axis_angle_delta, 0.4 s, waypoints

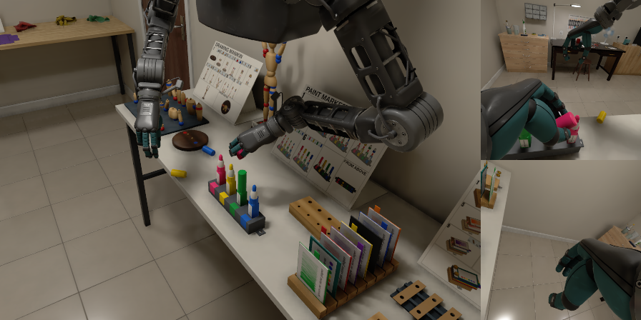R 241 -141 1023, 0 0 -100, 71 70 0, 40, tips 15 19 124, 24 74 126, 6 75 126, -10 40 66. L 21 -23 988, -2 -63 -78, -100 3 1, 20, tips 14 -28 124, 24 -62 126, 7 -63 125, -10 -42 56. Base. Camera 683 706 1585, -57 -62 -54, -74 67 1

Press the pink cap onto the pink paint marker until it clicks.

right position: -0.1 0.0 0.0; gripper: 4.0; thumb: 0.0 0.0 0.0; index: 0.0 0.1 0.0; ring: 0.0 0.0 0.0
left position: 1.7 -2.4 2.2; rotation: -0.49 0.15 -0.86 38.2; gripper: 0.5; thumb: 0.4 -2.9 -1.1; index: -0.2 1.6 -0.6; middle: -0.2 1.2 -0.6; ring: 0.0 0.0 0.1
base: 0.0 0.0 0.0
